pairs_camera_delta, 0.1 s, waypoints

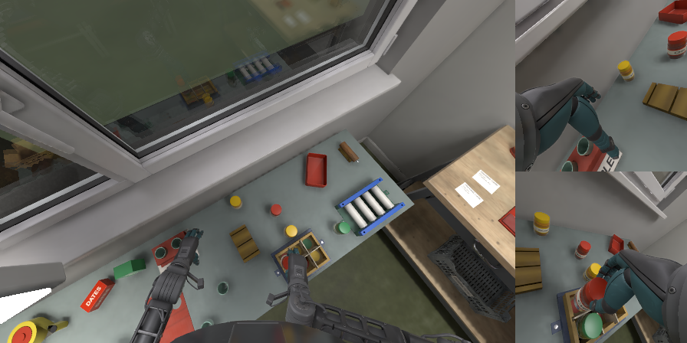R 125 356 721, 0 37 93, 24 -90 36, 44, tips 15 15 124, 24 73 125, 7 74 125, -10 42 56. L -241 310 760, 0 36 93, 0 93 -36, 96, tips 15 12 123, 21 -106 124, 4 -106 125, -13 -107 122. Base. Head 0 69. Camera 1774, 0 -36 -93

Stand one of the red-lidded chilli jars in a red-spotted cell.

R: position x=+9 y=-1 z=+13 rotation rx=+0.3 ry=-0.3 rz=+0.4 grip=-14 thumb thumb_x=+3 thumb_y=+36 thumb_z=-10 index index_x=-2 index_y=-18 index_z=-4 middle middle_x=-1 middle_y=-18 middle_z=-6 ring ring_x=+0 ring_y=+0 ring_z=+0 | L: position x=-1 y=+0 z=+0 rotation rx=+0.0 ry=-0.1 rz=+0.0 | base forward=+0 left=+0 turn_left=+0.0
